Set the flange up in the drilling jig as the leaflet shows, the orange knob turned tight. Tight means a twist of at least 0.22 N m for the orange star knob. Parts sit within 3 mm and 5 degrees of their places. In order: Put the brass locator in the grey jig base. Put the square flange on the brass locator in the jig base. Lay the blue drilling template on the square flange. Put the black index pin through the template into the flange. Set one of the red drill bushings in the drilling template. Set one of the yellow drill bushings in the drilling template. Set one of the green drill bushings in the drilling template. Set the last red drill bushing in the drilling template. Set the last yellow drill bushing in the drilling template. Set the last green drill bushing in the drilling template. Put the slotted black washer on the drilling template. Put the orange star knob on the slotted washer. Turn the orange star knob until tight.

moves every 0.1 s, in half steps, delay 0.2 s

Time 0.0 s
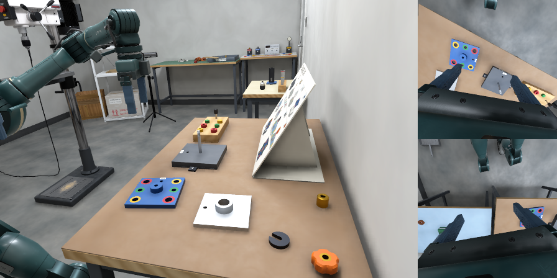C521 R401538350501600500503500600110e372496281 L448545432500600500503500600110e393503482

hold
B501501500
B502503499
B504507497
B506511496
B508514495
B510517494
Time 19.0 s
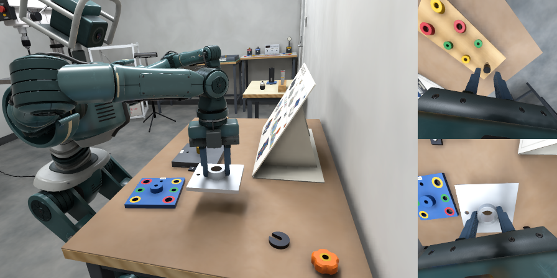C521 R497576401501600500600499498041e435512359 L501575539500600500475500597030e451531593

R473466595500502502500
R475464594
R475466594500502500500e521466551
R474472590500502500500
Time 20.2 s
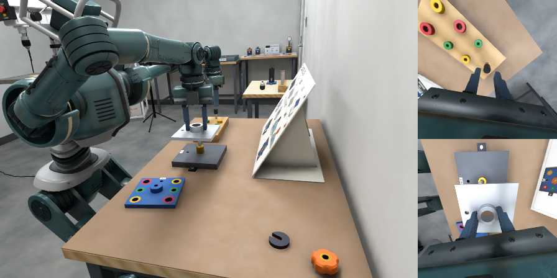C521 R486567442500600500600500494041e445502379 L501575539500600500475500597030e451531593

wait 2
R499498522
R501502546500502500500
R503508566
R502516570e527502559
R501540548e522510539
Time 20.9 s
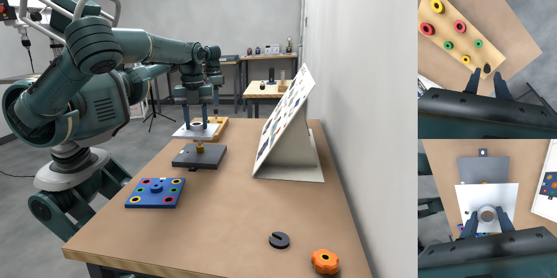C521 R486568450500600500600500493041e449502386 L501575539500600500475500597030e451531593

R500560516e516520514
R500556500
R500540498
R500526500
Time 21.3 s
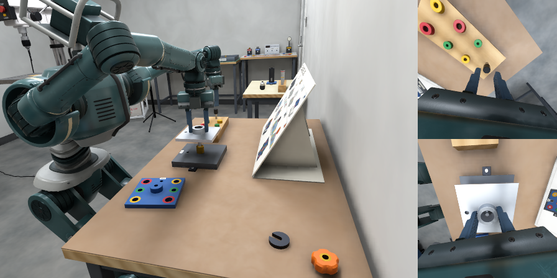C521 R486578457500600500600500493041e453506392 L501575539500600500475500597030e451531593

R498518500
R500520498
R500524498
R500526500
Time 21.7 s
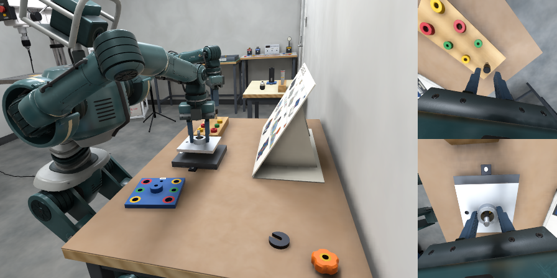C521 R486584457500600500600500493041e454508392 L501575539500600500475500597030e451531593

R500522500
R500512500
hold
hold
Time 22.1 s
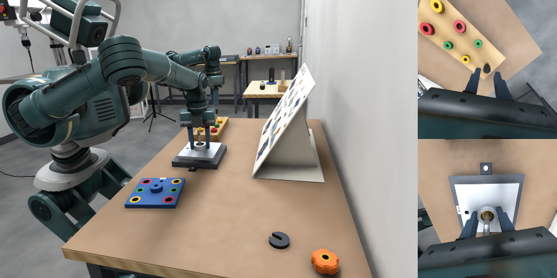C521 R486590457500600500600500494041e455511392 L501575539500600500475500597030e451531593

R500500500500500500510
hold
hold
hold
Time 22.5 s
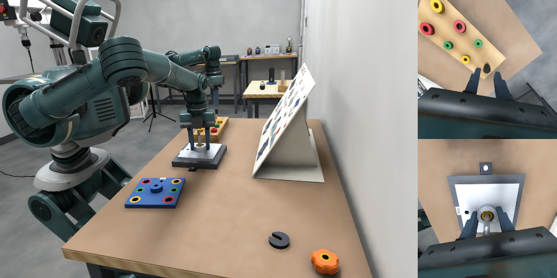C521 R486590457500600500600500494048e455511392 L501575539500600500475500597030e451531593

R500496500
R500478500
R500452500
R500424500
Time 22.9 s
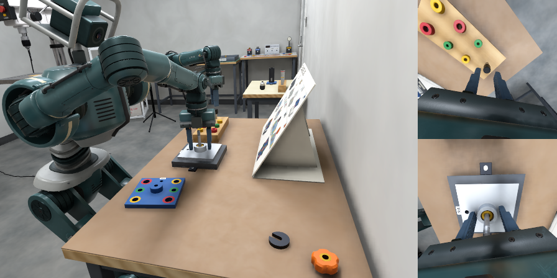C521 R486588456500600500600500493051e455510392 L501575539500600500475500597030e451531593

R497414492
R479438463e466466462
R460472429500498500500e456476432
R451500410500496502500e451492414
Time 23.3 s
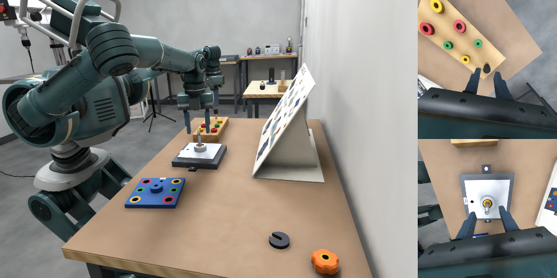C521 R484572453500600500600500494051e450503388 L501575539500600500475500597030e451531593

R448518406500496502500e447504413
R448526406
R448526406498498500497
R448528406498496500497
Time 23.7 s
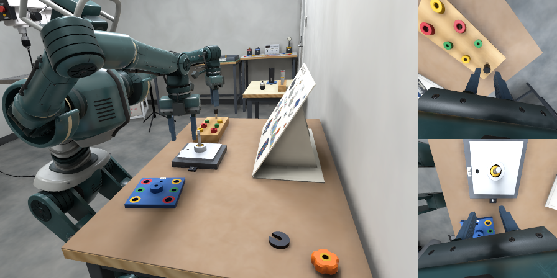C521 R473575433500600501600500496051e438503368 L501575539500600500475500597030e451531593

R449530408
R451532412500496502500e424530434
R457534421
R470536448498498500500
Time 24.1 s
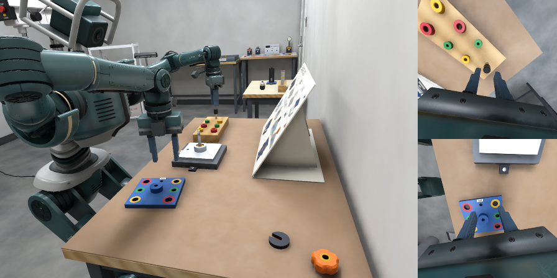C521 R461582410500600501600500499048e421509351 L501575539500600500475500597030e451531593

R484538472
R495522491
R500506498
hold
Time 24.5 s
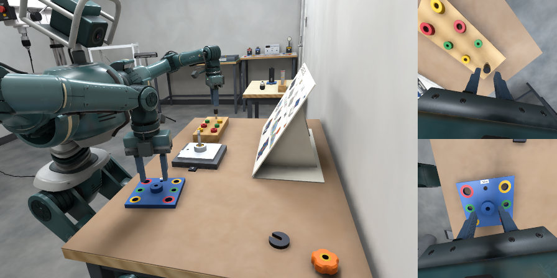C521 R458588405500600500600500500048e415515346 L501575539500600500475500597030e451531593

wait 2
R502514502
R505526503502500498500
R503530504
R500526502
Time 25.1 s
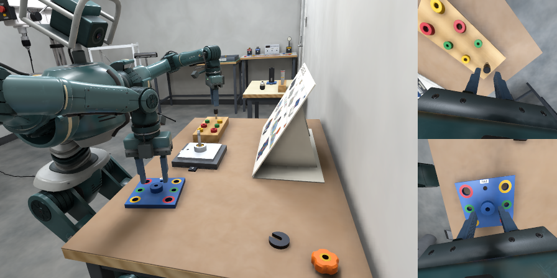C521 R458590405500600500600500500048e416516346 L501575539500600500475500597030e451531593

R500516500
hold
hold
R500500500500500500460
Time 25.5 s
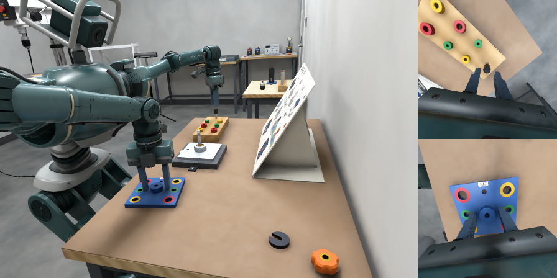C521 R458595405501600501600499500048e417517346 L501575539500600500475500597030e451531593

R500500500500500500460
R500500500500500500460
R500500500500500500466
hold
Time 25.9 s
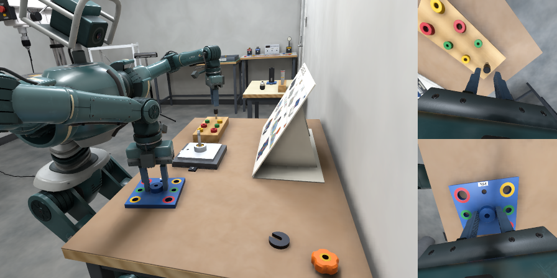C521 R458595405501600501600499500033e417517346 L501575539500600500475500597030e451531593

hold
R500478500
R503456504500498500500
R512438516500486500500e502466514
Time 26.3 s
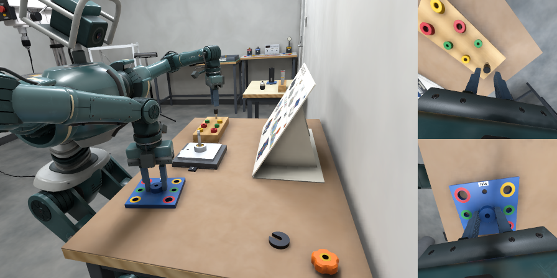C521 R458593405501600501600499500033e417517346 L501575539500600500475500597030e451531593

R520428527500470500500
R525438535500452500500
R528454538500438500500
R530464542500434500500
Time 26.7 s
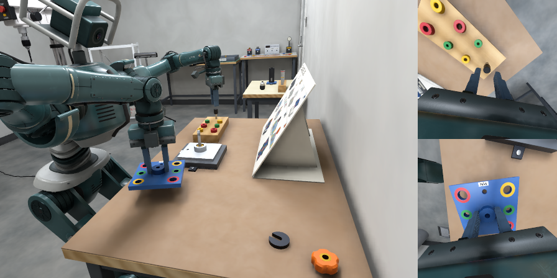C521 R462580410500600501598499522033e419511350 L501575539500600500475500597030e451531593

R535462546500436500500e544482536
R538460551500436500500e546482542
R538460553500434500500e547486544
R535466550500434500500e544494540
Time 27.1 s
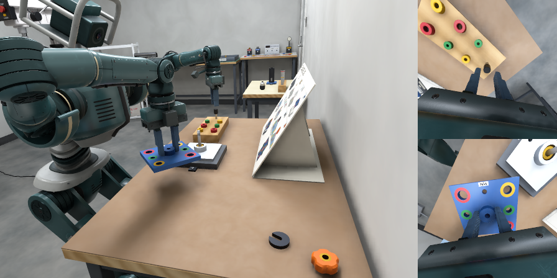C521 R469572421500600500575500567033e429507358 L501575539500600500475500597030e451531593

R532470544502436500500e538496537
R530474542502442500500
R528480538500452500500
R522498529500464500500
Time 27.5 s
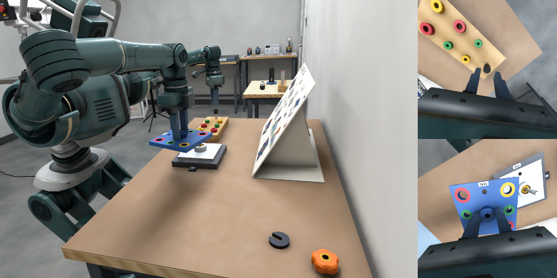C521 R477565431500600500535500594033e438506366 L501575539500600500475500597030e451531593

R515512518500478500500
R505510507500490498500
hold
hold
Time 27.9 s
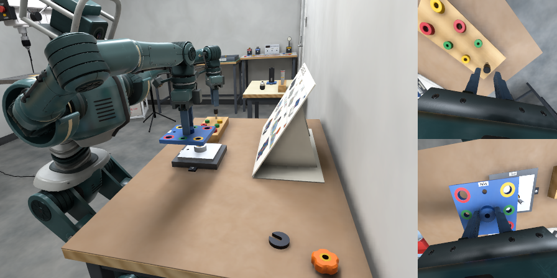C521 R480567436500600500515500599033e443508370 L501575539500600500475500597030e451531593

hold
hold
R500496500
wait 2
R507498523 L500518500
R513500549502500498500 L502534500
R520502570501500496500e530492556 L502540500
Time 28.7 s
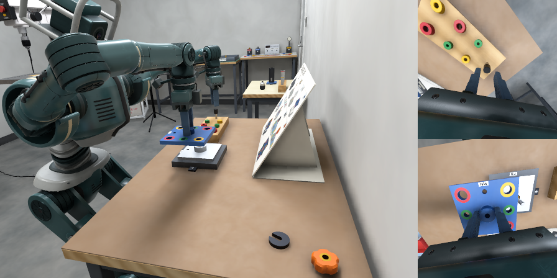C521 R480567436500600500516500599033e444508372 L502576539500600500475500597030e451531593

R523500580501502496500e534492566 L500534498500500498470
R518500572501500496500e529496561 L500520500
R514500555e518498544 L500506502
R508498527502500498500
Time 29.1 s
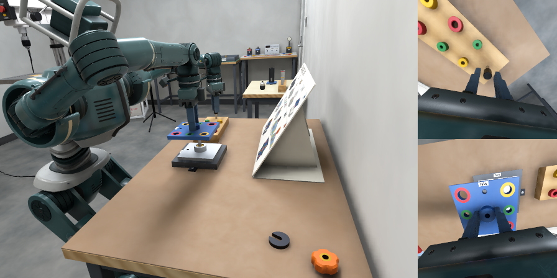C521 R485568453503600501516499599033e451507385 L502584539500600500475500597022e450533594

R503498508
R500504500
R498512498
R496518499
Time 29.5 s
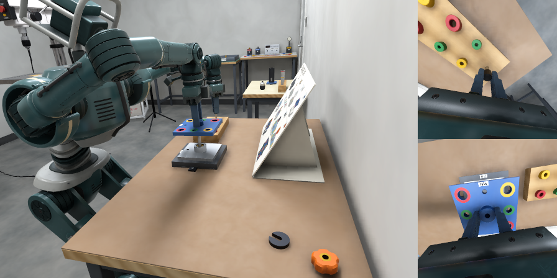C521 R486568457504600502516498599033e452507388 L502584539500600500475500597017e450533594

R496520499
R498522498
R500520498
R500512500
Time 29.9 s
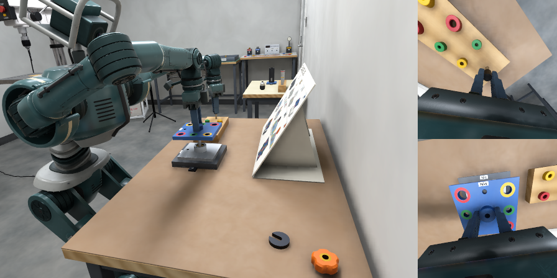C521 R486573456504600501516498599033e453510387 L502584539500600500475500597017e450533594

hold
hold
hold
R500508500
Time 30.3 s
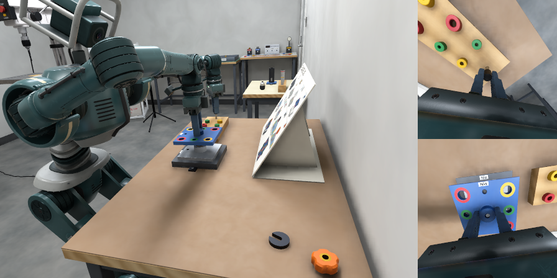C521 R486576456504600502516498599033e454511387 L502584539500600500475500597017e450533594

R500520500498500502500
R500524502499500504500
R502520502499500504500
R502514502498500502500
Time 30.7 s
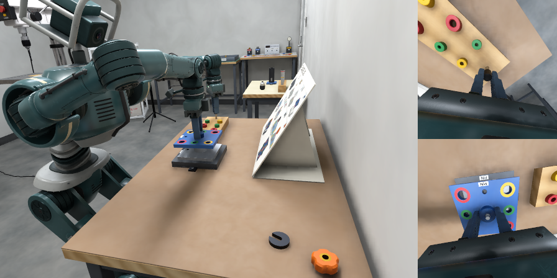C521 R486580457502600501516499599033e455513388 L502584539500600500475500597017e450533594

R502510502
R502504502
hold
hold
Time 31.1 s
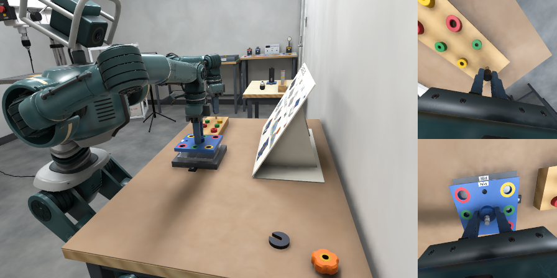C521 R486583457501600500516500599033e456514389 L502584539500600500475500597017e450533594

R502500502500500500511 L500478500
L500454498
L497430492
L491416481
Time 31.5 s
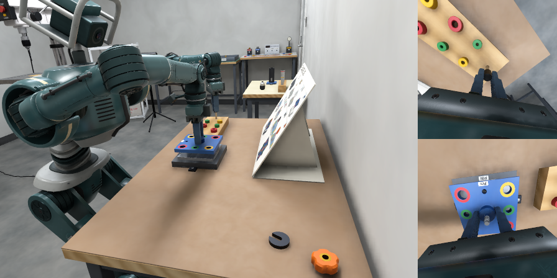C521 R486583457501600500516500599044e456514389 L502579538501600500475501597017e450532593

L483424454e525456478
R500498498 L475442427e534446469
R500482498 L469466409e541446460
R498460498 L466486400e544446451
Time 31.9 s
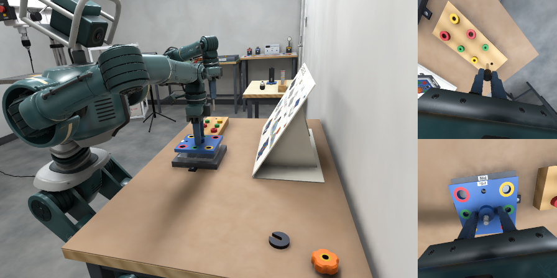C521 R486582457500600500516500599044e456514389 L498562526501600500475500597017e456523589

R495440491 L467498398e545448445
R490432475500500500509 L468502400e546454439
R481442448 L465504398e545454433
R469460426500500502514 L465506398e544454423
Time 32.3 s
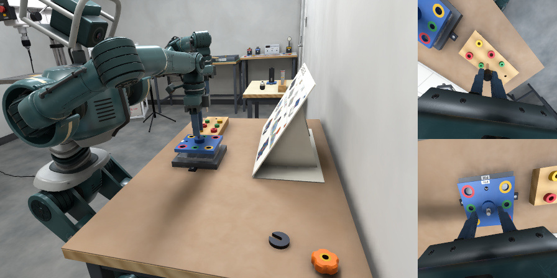C521 R484569453501600500516500599049e452509387 L490561504500600501475499597017e466512577

R464472414 L467504398e541458417
R463476412500500500506 L467504398e538464410
R463480412 L467504398e531466405
R463482410500500502507e433502429 L467504398e526470401
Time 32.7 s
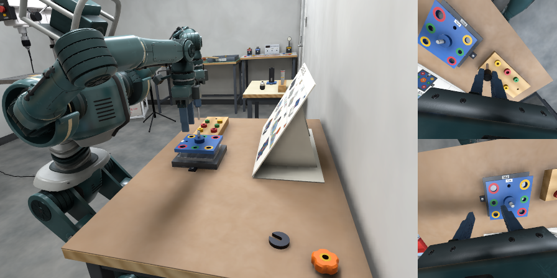C521 R478563436501600500516500599065e442507370 L483562484500600501474499597017e475502558

R461482411 L468508404e521478404
R461484413500500500506 L472516413e516486411
R464488418 L481524440
R469492424 L489528467
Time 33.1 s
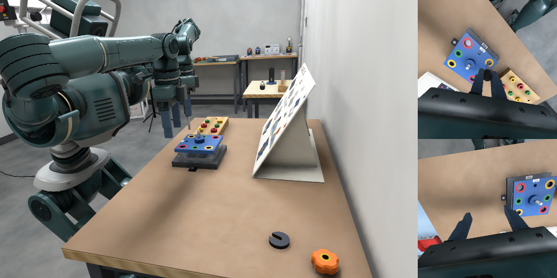C521 R468559414501600501516499599078e426508355 L476565461501600501475500597017e479497537

R478502443498500502500 L496518488
R484510462
R493508481
R497502494500500500503
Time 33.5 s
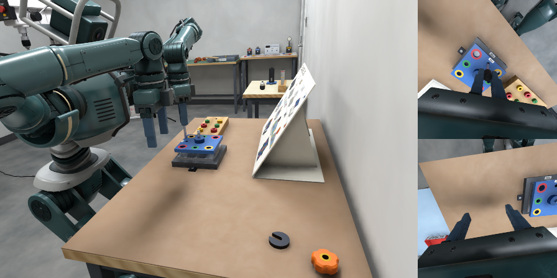C521 R464560403500600500516500599078e415513346 L475568459501600500474500597017e481497532

hold
hold
hold
L502508502
L503514504500500498500
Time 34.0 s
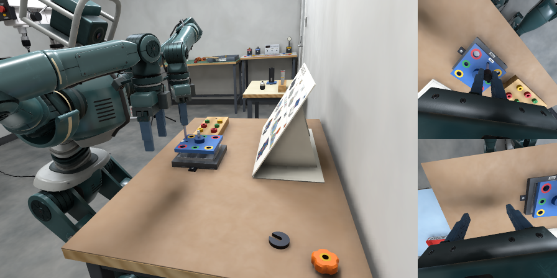C521 R464560402500600500516499599081e414514346 L475568459501600500475500597017e481497532

L500516502
L500512500
L500510500
L500510500
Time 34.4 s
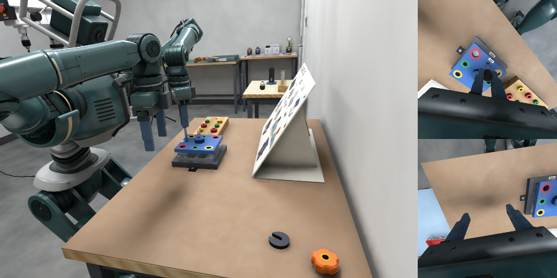C521 R464560403500600500516500599081e414514346 L475571459501600500474501597017e481498532

hold
hold
hold
L500516500
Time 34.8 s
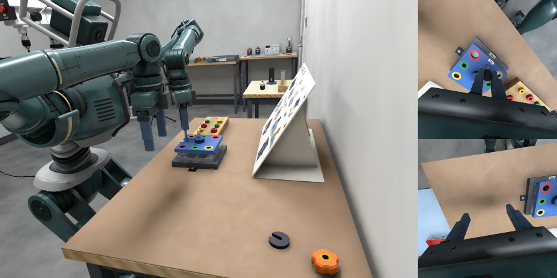C521 R464560403500600500516500599081e414514346 L475572459501600500475501597017e482499532

L500532500
L500540500
L500538500
L500530500e503504492
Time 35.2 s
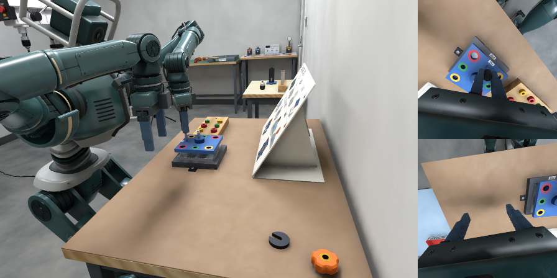C521 R464560403500600500516500599081e414514346 L475578459501600500475500597017e483501531

L500520500e501500492
L500510500
hold
hold
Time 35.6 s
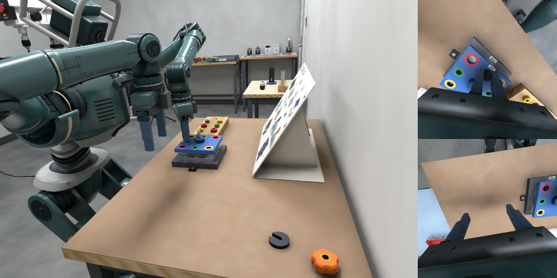C521 R464560403500600500516500599081e414514346 L475583459501600500475500597017e484502529

L502502500500500498512
hold
L500502500500500500500
hold
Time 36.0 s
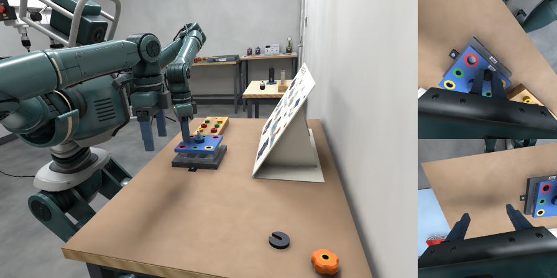C521 R464560403500600500516500599081e414514346 L475583459502600500474501597029e484502529

L500496500
L500476500
L503458506
L518458530
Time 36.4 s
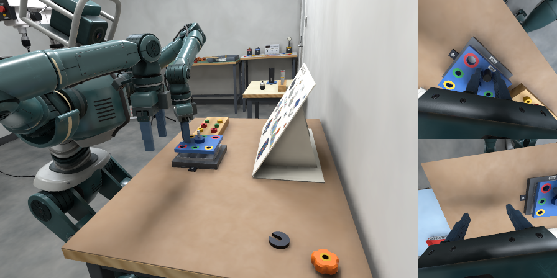C521 R464560402500600500516500599081e414514346 L475581459502600500475501597029e484502530

L536468555500500500504
L547486576
L553502587502500502503e484522589
L555512591e480524586
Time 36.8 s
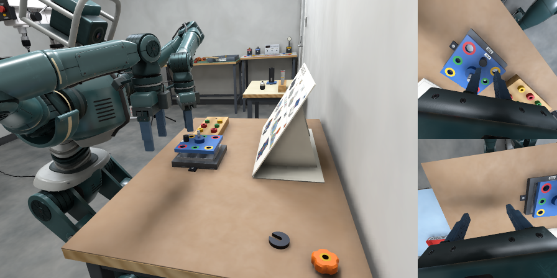C521 R464560402500600500516499599081e414514346 L480574468502600500474501597033e481502544

L555516589500500500503e479532580
L550520584500500500500e478534574
L545526574e482534555
L531532550e489526534
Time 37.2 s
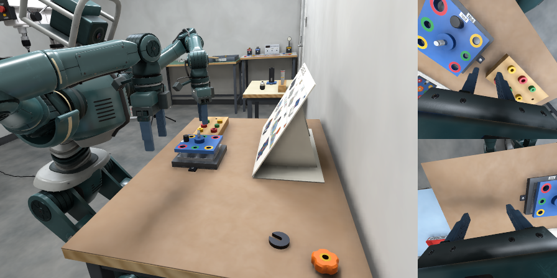C521 R464560403500600500516499599081e414514346 L494578490500600500474501597038e477509562

L518532526
L507520509
hold
hold
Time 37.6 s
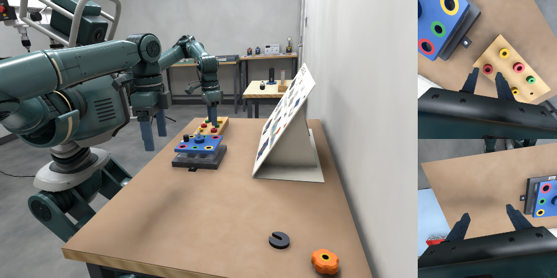C521 R464560403500600500516500599081e414514346 L498584497501600500475500597038e475514567

L500500498500500502500
hold
L500500500
hold
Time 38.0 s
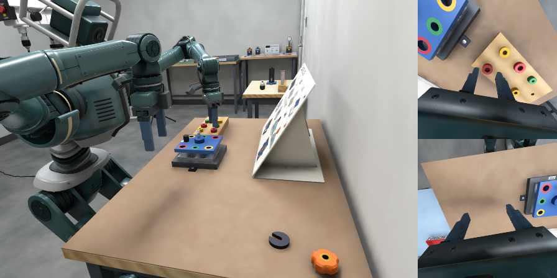C521 R464560403500600500516500599081e414514346 L498584497500600500474500597038e475514567

hold
L500512500
L498526500
L498530500
L500526500
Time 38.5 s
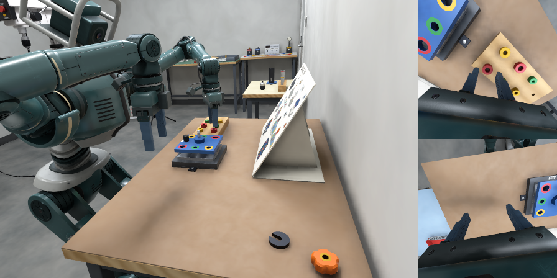C521 R464560403500600500516500599081e414514346 L498587497500600500475500597038e476515567

L500516500
hold
hold
L500500500500500500462
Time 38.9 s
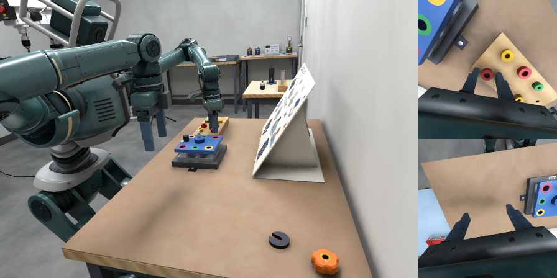C521 R464560403500600500516500599081e414514346 L498590497500600500475500597038e477516567

hold
hold
hold
hold
